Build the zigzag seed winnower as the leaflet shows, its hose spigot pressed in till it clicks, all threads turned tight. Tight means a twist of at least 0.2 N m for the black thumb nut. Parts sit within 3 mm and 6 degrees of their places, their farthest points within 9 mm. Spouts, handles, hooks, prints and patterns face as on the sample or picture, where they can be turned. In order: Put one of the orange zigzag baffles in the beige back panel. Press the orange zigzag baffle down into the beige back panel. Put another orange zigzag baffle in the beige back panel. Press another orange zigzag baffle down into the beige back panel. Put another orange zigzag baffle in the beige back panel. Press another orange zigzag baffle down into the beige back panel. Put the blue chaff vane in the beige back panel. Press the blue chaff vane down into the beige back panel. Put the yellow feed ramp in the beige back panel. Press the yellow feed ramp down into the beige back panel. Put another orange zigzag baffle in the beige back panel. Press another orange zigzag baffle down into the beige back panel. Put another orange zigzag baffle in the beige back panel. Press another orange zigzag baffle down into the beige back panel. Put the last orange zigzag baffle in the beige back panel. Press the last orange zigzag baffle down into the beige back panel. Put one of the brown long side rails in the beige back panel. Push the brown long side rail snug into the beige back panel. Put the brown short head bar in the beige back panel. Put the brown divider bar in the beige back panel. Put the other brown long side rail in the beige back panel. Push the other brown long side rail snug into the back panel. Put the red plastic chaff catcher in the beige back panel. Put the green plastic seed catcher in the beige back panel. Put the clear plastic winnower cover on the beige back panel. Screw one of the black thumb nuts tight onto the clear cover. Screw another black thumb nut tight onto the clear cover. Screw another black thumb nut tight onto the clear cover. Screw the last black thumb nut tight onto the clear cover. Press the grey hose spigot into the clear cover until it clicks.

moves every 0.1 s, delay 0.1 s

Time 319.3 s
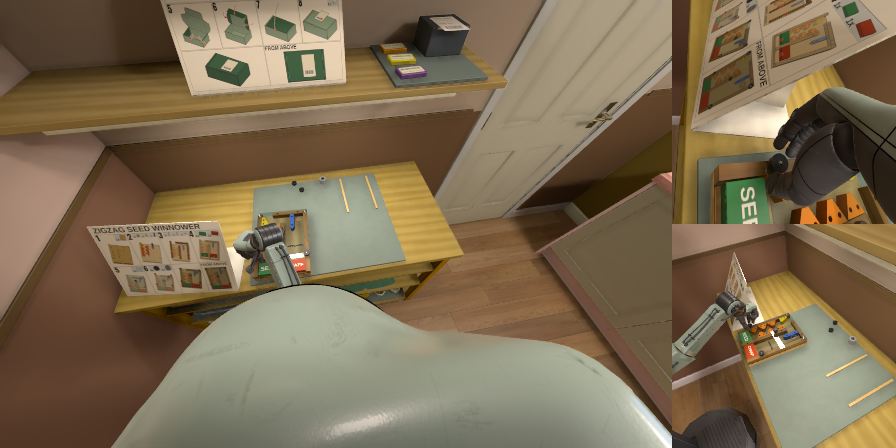C556 R419694343500600500412500548033t519530649i530582650m508582650r487549580e486659259 E480557

hold
Rt500506500i500496500m500497500
Rt500507500i500495500m500496500
Rt500507500i500495500m500496500
Rt500506500i500495500m500496500
Rt500500499i500495500m500496500
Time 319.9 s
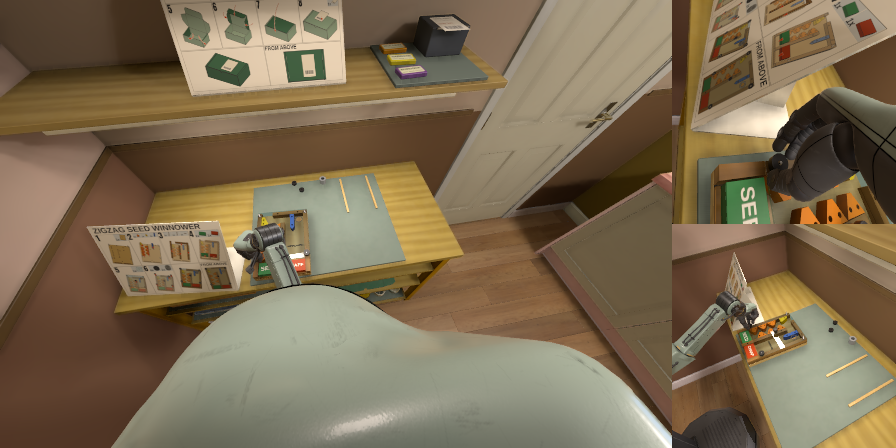C556 R419694343500600500412500548022t519536649i530577650m508578650r487549580e486659259 E480557

R500500500t500500499i500494500m500496500
Ri500499499m500495500
Ri500500499m500498500
Rt501512497i499494498m500496498r500500498
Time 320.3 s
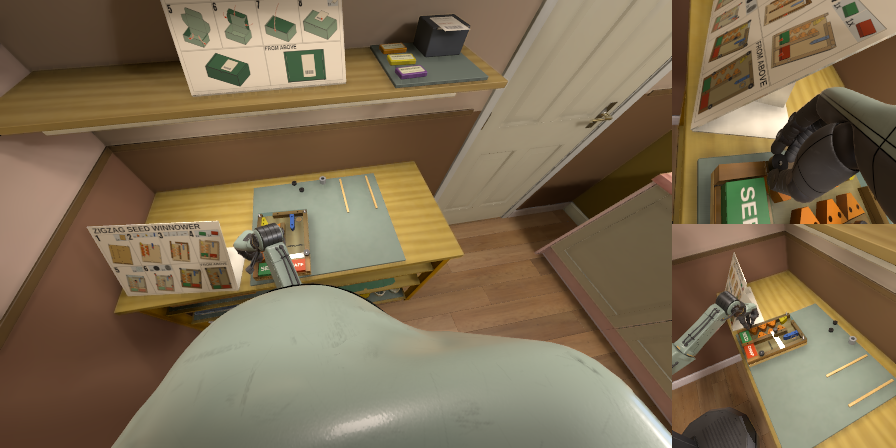C556 R419694343500600500412500548019t519536649i531573650m508574650r487549580e486659259 E480557

Rt503522493i498488497m500492496r500500496
R501500500500507500500t503523493i498487497m500491496
R500500500500520500500i498488496m500491496r500500496
R500500500500529500500r500500497
